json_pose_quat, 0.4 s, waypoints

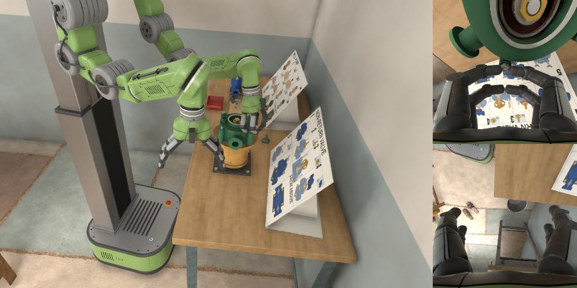R 445 -361 307, 0 -1 -100, 96 28 0, 126, tips 18 -82 142, 18 82 142, -18 82 142, -18 -82 142. L 591 -41 215, 24 -10 -97, 35 94 -1, 8, tips 18 12 129, 18 -12 130, -18 -8 128, -18 9 128. Base. Camera 619 -922 836, -15 77 -62, 97 23 5
{"right": {"position": [0.445, -0.361, 0.307], "rotation": [0.002, 0.602, 0.799, -0.004], "gripper": 0.126, "thumb": [0.018, -0.082, 0.142], "index": [0.018, 0.082, 0.142], "middle": [-0.018, 0.082, 0.142], "ring": [-0.018, -0.082, 0.142]}, "left": {"position": [0.591, -0.041, 0.215], "rotation": [0.125, 0.175, 0.976, -0.026], "gripper": 0.008, "thumb": [0.018, 0.012, 0.129], "index": [0.018, -0.012, 0.130], "middle": [-0.018, -0.008, 0.128], "ring": [-0.018, 0.009, 0.128]}, "base": [0.000, 0.000, 0.000]}

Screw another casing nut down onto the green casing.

{"right": {"position": [0.445, -0.360, 0.307], "rotation": [0.003, 0.605, 0.796, -0.004], "thumb": [0.018, -0.083, 0.142], "ring": [-0.018, -0.083, 0.142]}, "left": {"position": [0.579, -0.052, 0.213], "rotation": [0.104, 0.601, 0.789, -0.081], "gripper": 0.000, "thumb": [0.018, 0.010, 0.128], "index": [0.018, -0.008, 0.128], "ring": [-0.018, 0.008, 0.127]}}
